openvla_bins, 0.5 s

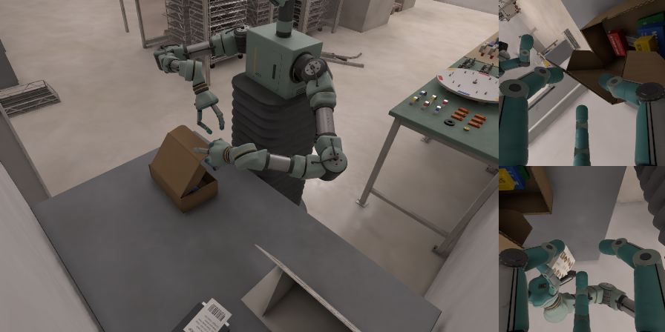R -129 -155 1254, 38 90 20, 92 -38 -1, 50, tips 0 -33 147, 28 17 147, -28 16 146. L -166 -52 1164, -66 -9 75, 22 92 31, 53, tips 0 33 146, 36 -13 147, -29 -16 147. Base. Camera 976, 5 -74 -67

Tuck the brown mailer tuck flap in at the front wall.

128 128 128 128 128 128 90 128 128 128 128 128 128 128 128 128 143 129 107 130 131 125 97 128 129 128 124 125 128 128 128 128 128 128 128
